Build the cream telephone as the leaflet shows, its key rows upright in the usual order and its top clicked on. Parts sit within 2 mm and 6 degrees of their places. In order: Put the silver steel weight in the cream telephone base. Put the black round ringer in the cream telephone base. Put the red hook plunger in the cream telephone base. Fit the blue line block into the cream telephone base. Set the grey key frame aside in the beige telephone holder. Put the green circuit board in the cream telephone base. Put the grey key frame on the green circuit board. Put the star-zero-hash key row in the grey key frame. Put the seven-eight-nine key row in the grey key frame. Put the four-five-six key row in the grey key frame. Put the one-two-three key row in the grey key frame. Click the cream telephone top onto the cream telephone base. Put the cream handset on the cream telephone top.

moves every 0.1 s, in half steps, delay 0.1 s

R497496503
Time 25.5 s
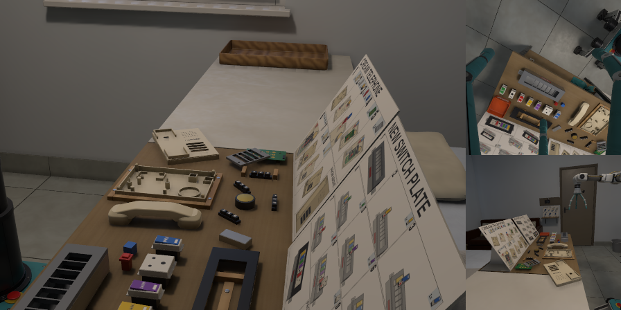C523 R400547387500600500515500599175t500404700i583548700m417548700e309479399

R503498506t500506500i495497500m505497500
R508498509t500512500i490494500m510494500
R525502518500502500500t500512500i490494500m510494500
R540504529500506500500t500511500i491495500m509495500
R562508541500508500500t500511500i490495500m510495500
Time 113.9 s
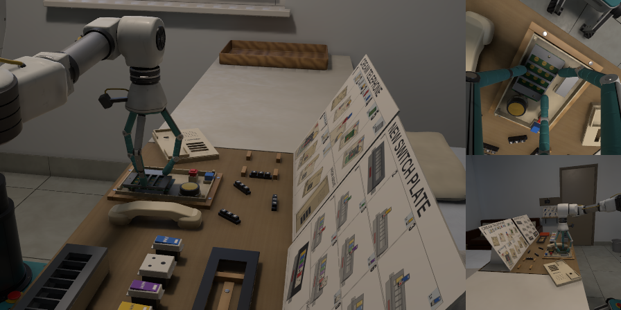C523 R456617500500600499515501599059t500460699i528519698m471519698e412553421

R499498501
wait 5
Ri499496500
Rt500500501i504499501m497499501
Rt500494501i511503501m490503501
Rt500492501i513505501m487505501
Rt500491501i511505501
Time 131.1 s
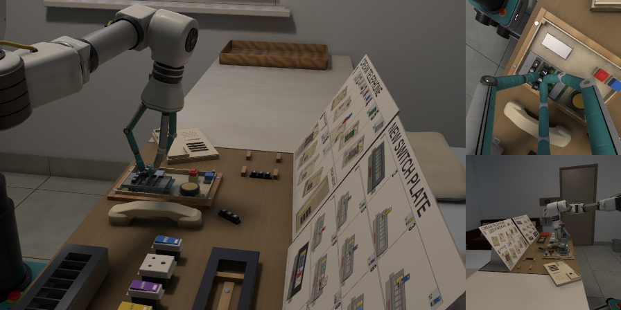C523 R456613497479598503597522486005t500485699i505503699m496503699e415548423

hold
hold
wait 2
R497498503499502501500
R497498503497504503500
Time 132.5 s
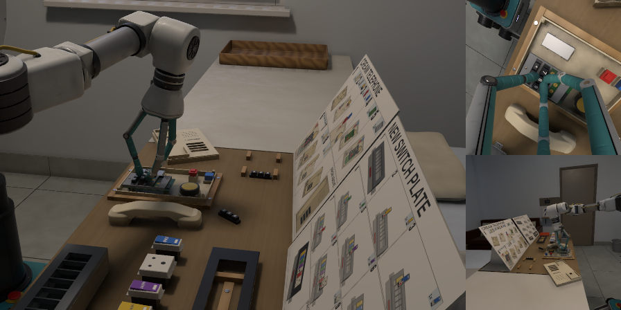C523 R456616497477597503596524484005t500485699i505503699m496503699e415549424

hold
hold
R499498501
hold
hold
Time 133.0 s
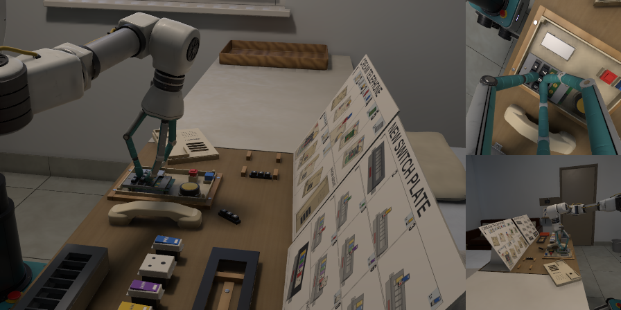C523 R456616497477597503596523484005t500485699i505503699m496503699e415550424

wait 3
Rt500503499i497498499m504498499
Rt500500501i500500501m500500501
Rt500499500i501501500m499500500
Rt500498500i501501500m498501500
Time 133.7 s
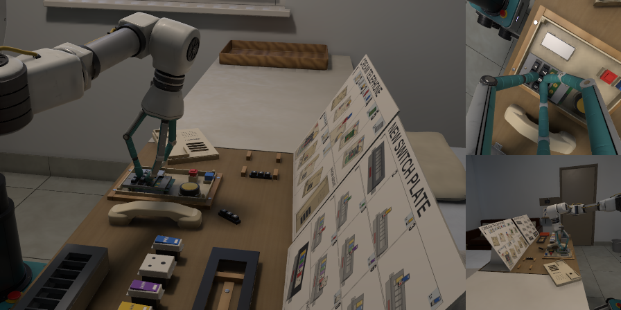C523 R456616497477597503596523484006t500484700i506503699m495503700e415550424

Rt500498499i502501499m498501499
Rt500497500i503501500m497502500
Rt500496500i503502500m497502500
Rt500496500m498501500
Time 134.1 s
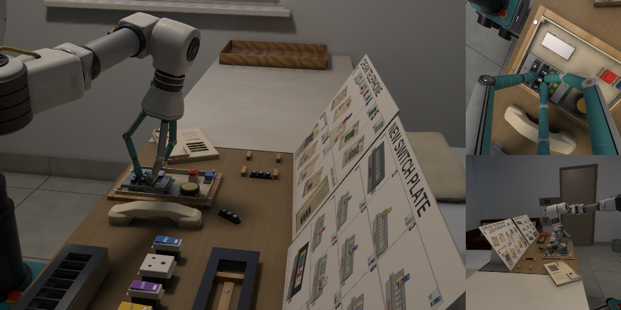C523 R456616497477597503596524484010t500483699i508504699m493505699e415550424

Rt500496500i501501500
Rt500496501
R497494503
R497486503
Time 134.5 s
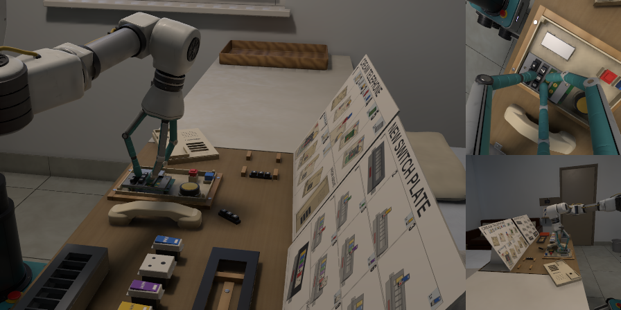C523 R456616497477597503596524484014t500480699i509506699m491506699e415550424

R497474503
R497462503
R499464501t500501500i503502500m497502500
R500474503t500504500i504502500m495502500
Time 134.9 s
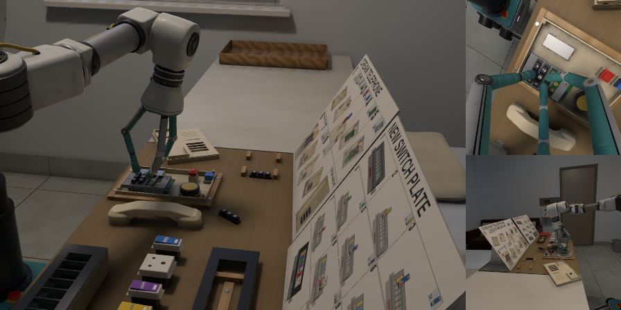C523 R456613497477597503596523484016t500478700i509506699m491506699e415548423

R500488503t500506499
hold
Rt500503500
hold
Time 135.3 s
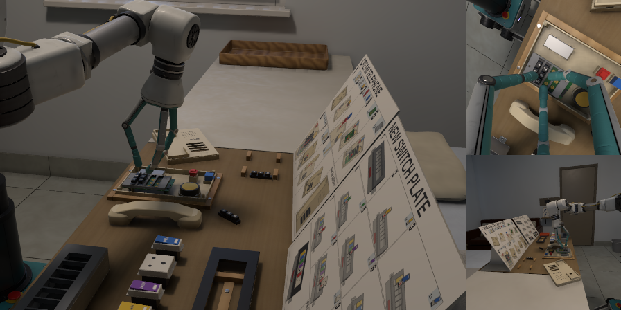C523 R456610497477597503596523484019t500483699i513508699m487508699e416547424

R500498500t500497500i504502500m496502500
R515500492500490497500t500493500i506504500m494504500
R535502479503478494500t500494500
R571506457508454488500i503502500m497502500
R604508436511434482500
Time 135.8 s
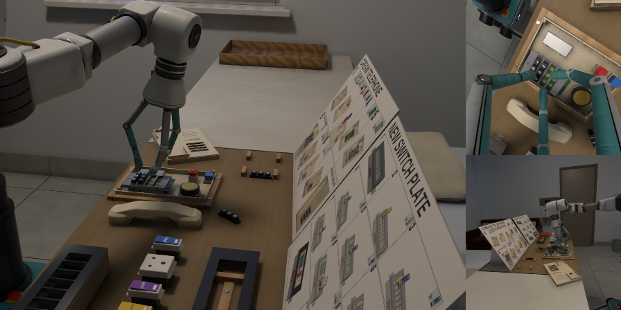C523 R458610495478597502597522488030t500478699i518511699m481511699e416547424

R630504420511416476500e503500503
R642502412510408475500e507494507
R642500415507408475500
R631502419503414476500
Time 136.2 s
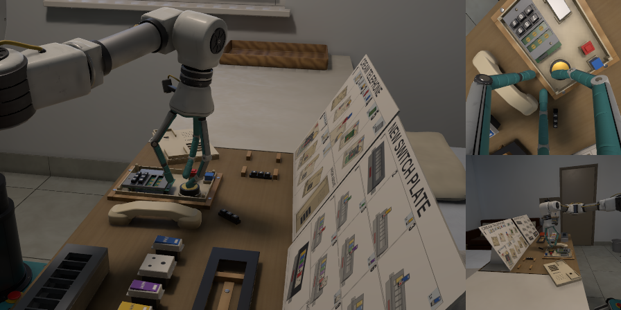C523 R478612483488599502595511530032t500478700i519511699m481511699e416547424

R602514437499432482500
R571526457498452486500
R536530478498472491500
R515526492
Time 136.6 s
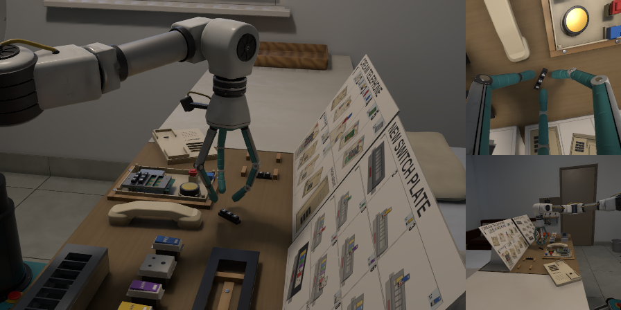C523 R498614471498600500574502567032t500478700i519511699m481511699e419547427

R503514500
hold
hold
hold
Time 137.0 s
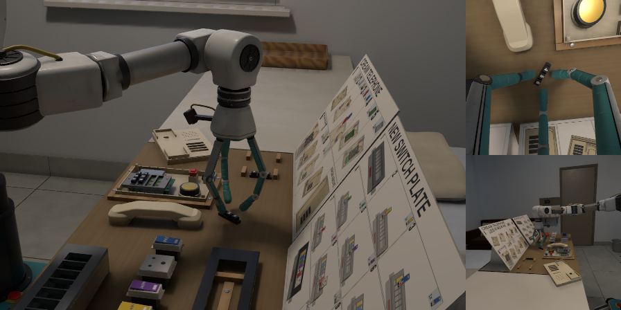C523 R500618470500600499570501571032t500478700i519511699m481511699e419549427

hold
R500508503t500505500i496497500m504498500
R500516503
R500522503t500505500m504498500
R499518501t500505500i496498500m504497500
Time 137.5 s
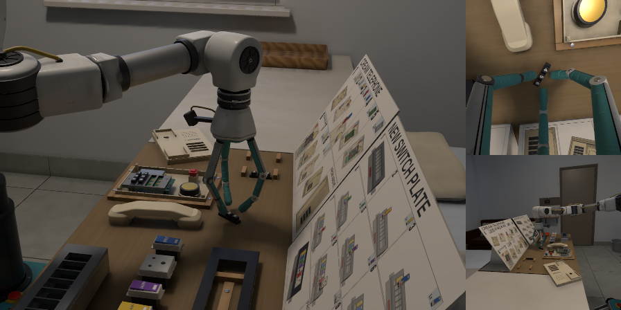C523 R500619470500600499571501571025t500482700i516509699m483510699e419550428

R497510503t500505500i496498500
R497504503t500505500i496498500m504498500
Rt500505500i496498500m504498500
Rt500500499i496497500m504498500
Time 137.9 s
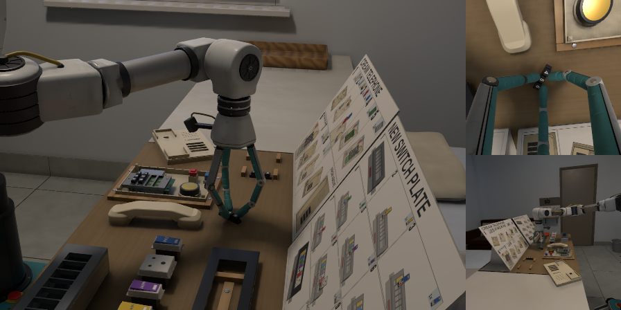C523 R500622470500600499571501571015t500487700i512507699m487508699e418551428

R499498501t500499500i501500500m504497500
Ri501500500m504496500
Rm504497500
Rt500502499i499499499m501499499
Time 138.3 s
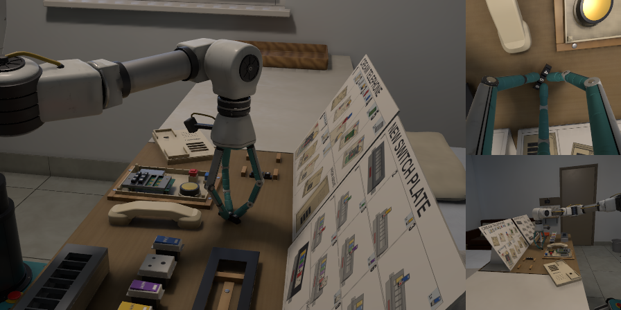C523 R500622470500600499571501571013t500486700i511507700m491506700e418551428

Rt500507497i493496497m505496497
Ri492495497m506496497
Rt500506498i494496498
Ri497496499m505495498
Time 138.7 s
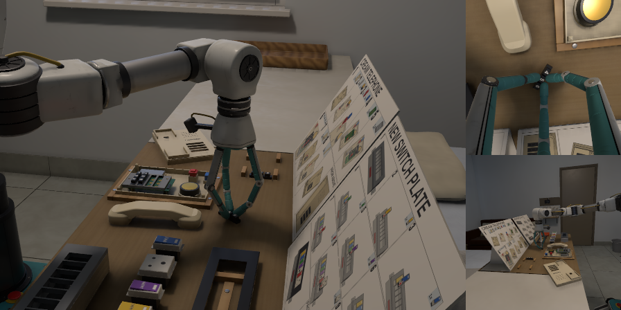C523 R500622470500600499571501571008t500488699i508506698m493506699e418551428

R499490501
R499480501i498496499m503494498
R493458507500504500500
R478434514501512501500e498472491
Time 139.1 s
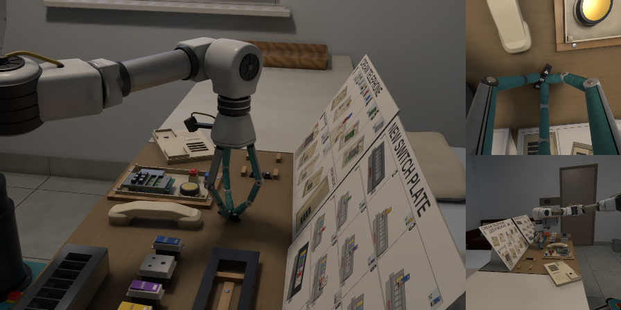C523 R500621470500600499571501571007t500487699i507506698m495505699e418551428

R453428532501532507500e496468490
R419444554501554513500e492478485
R390470572498574518500e491494487
R371488584496586522500e489504488
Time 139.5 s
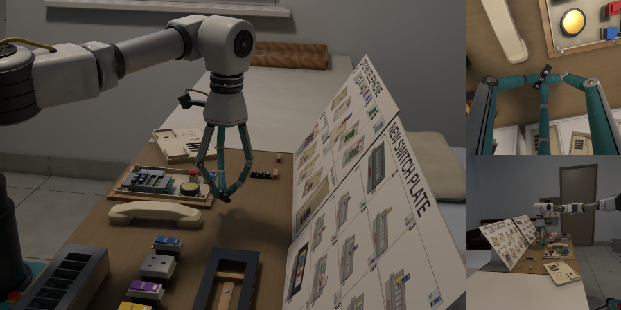C523 R494611474497600500580502560007t500487699i507505698m494505699e418546426

R364494588493592525500e490508492
R364498588492592524500i499496499m502494498e493508495
R382506578490580522500e497508497
R411514559492560518500e499512499
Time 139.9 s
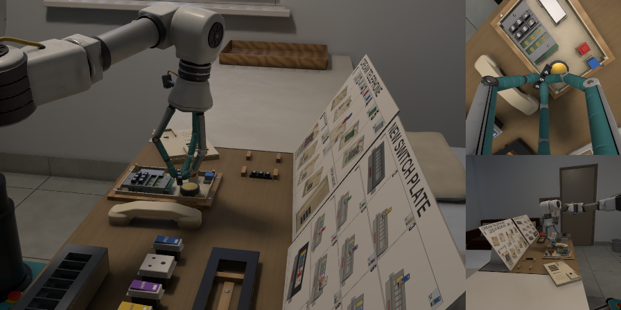C523 R472610488485599502598514514007t500487699i507505698m494505699e416547424

R444518537495538513500
R471520518
R488516508
hold
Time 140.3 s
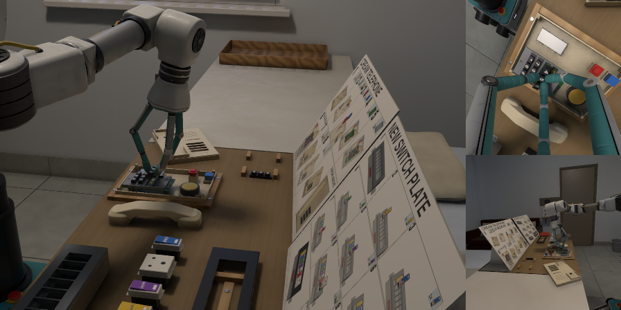C523 R459613496478598503596522486007t500487699i507505698m494505698e416548424

hold
Ri500496500
hold
hold
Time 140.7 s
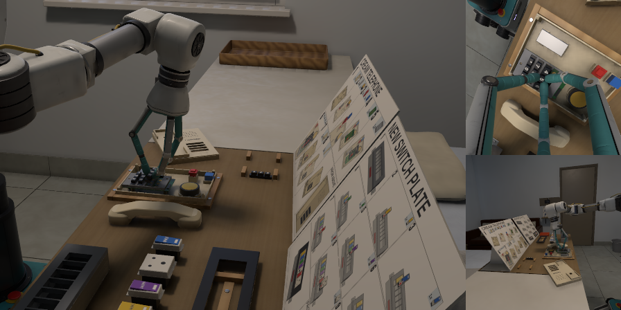C523 R459614496478597503596522485007t500487699i507505698m494505698e416549424

R499498501
R499498499503500500500
R497500497504498502500
R499502499
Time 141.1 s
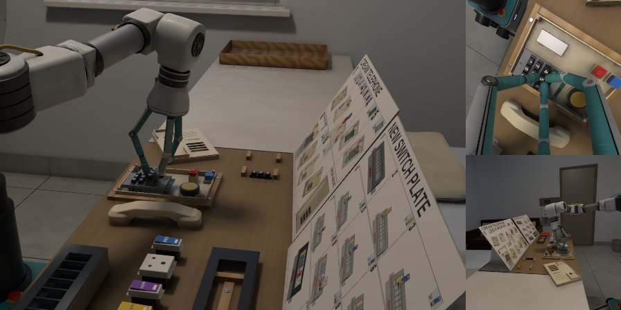C523 R459614496478597504596523485007t500487699i508505699m494505698e416549424

R499504499
R500504503
R499504501
R499504501i499495499m501494499
